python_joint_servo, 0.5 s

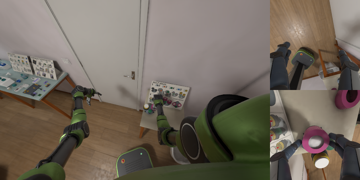R joints 20 7 76 -9 -52 -164, 508 -388 897, -12 7 -99, -83 54 14, 72, tips 0 -45 145, 12 44 147, -12 44 146. L joints 6 35 56 38 -71 110, 717 221 1031, 5 0 -100, 55 -84 3, 126, tips 0 75 145, 12 -74 147, -12 -74 147. Torso joints 833. Base. Camera 107 -23 1832, 59 -19 -79, -30 -95 0
right.servo_j([0.352, 0.124, 1.327, -0.155, -0.910, -2.858])
right.gripper.move(0.072)
right.move_thumb(0.000, -0.045, 0.145)
right.move_index(0.012, 0.044, 0.147)
right.move_middle(-0.012, 0.044, 0.146)
left.servo_j([0.103, 0.607, 0.970, 0.656, -1.238, 1.920])
left.gripper.move(0.126)
left.move_thumb(0.000, 0.075, 0.145)
left.move_index(0.012, -0.074, 0.147)
left.move_middle(-0.012, -0.074, 0.147)
torso.move(0.833)
base.move(0.000, 0.000, 0.000)

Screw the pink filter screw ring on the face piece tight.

right.servo_j([0.352, 0.124, 1.322, -0.156, -0.904, -2.857])
right.gripper.move(0.038)
right.move_thumb(0.000, -0.021, 0.141)
right.move_index(0.012, 0.026, 0.145)
right.move_middle(-0.012, 0.025, 0.144)
